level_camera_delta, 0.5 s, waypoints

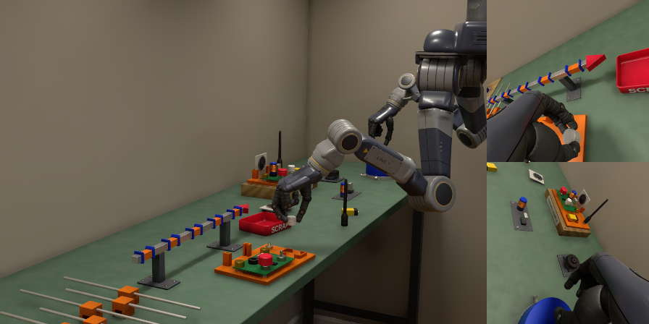R 501 395 2441, 0 100 0, -95 0 -30, 17, tips 15 25 124, 15 70 126, 6 43 74, -10 40 66, -21 39 59. L 121 445 1604, -3 100 3, 100 3 -6, 15, tips 14 -31 124, 24 -60 126, 6 -63 125, -11 -43 56, -22 -41 51. Base. Camera 533, 0 19 98, 100 -1 0

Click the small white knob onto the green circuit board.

R500500500500501500499t500500500i500500500m500500500r500500499l500500500 L471506385500481500486t502479493i497511496m500508496r501501500l500500500 B500501500
